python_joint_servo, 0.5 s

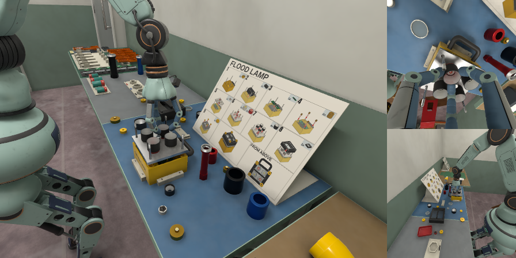R joints 37 22 112 -5 34 58, 343 -315 117, -1 -17 -99, -1 -99 17, 31, tips 0 -24 146, 21 12 146, -19 11 146. Torso joints 255. Base. Camera 124 -820 459, 46 71 -53, 85 -52 5
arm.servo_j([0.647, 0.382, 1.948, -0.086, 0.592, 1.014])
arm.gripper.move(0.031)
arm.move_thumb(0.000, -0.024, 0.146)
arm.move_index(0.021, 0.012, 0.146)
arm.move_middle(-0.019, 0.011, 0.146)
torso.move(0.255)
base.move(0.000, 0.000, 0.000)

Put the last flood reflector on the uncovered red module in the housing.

arm.servo_j([0.615, 0.332, 1.927, -0.071, 0.674, 0.916])
arm.gripper.move(0.038)
arm.move_thumb(0.000, -0.027, 0.146)
arm.move_index(0.024, 0.014, 0.146)
arm.move_middle(-0.023, 0.013, 0.146)
